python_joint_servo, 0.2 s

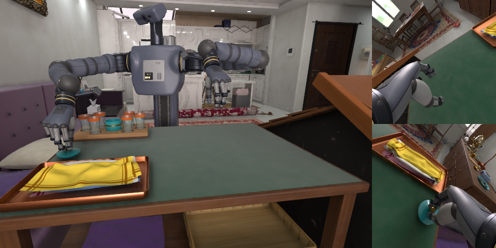R joints 81 30 -92 78 60 -52 42, 678 -114 39, 0 0 -100, 96 27 0, 8, tips 15 32 124, 24 54 125, 6 55 125, -10 41 57, -21 40 52. L joints 94 76 -86 127 59 -90 80, 474 352 168, 0 0 -100, -86 -50 0, 62, tips 15 -8 124, 24 -85 126, 6 -85 125, -10 -40 66, -22 -39 59. Torso joints 577. Base. Camera 1235 387 286, -95 -17 -26, -18 98 0
right.servo_j([1.422, 0.523, -1.608, 1.357, 1.046, -0.914, 0.740])
right.gripper.move(0.008)
right.move_thumb(0.015, 0.032, 0.124)
right.move_index(0.024, 0.054, 0.125)
right.move_middle(0.006, 0.055, 0.125)
right.move_ring(-0.010, 0.041, 0.057)
right.move_little(-0.021, 0.040, 0.052)
left.servo_j([1.635, 1.327, -1.498, 2.222, 1.024, -1.565, 1.395])
left.gripper.move(0.062)
left.move_thumb(0.015, -0.008, 0.124)
left.move_index(0.024, -0.085, 0.126)
left.move_middle(0.006, -0.085, 0.125)
left.move_ring(-0.010, -0.040, 0.066)
left.move_little(-0.022, -0.039, 0.059)
torso.move(0.577)
base.move(0.000, 0.000, 0.000)

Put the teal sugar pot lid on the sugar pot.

right.servo_j([1.445, 0.533, -1.594, 1.380, 1.063, -0.944, 0.735])
right.gripper.move(0.000)
right.move_thumb(0.016, 0.043, 0.121)
right.move_index(0.023, 0.049, 0.123)
right.move_middle(0.006, 0.049, 0.122)
left.move_middle(0.006, -0.086, 0.125)
left.move_little(-0.021, -0.039, 0.060)
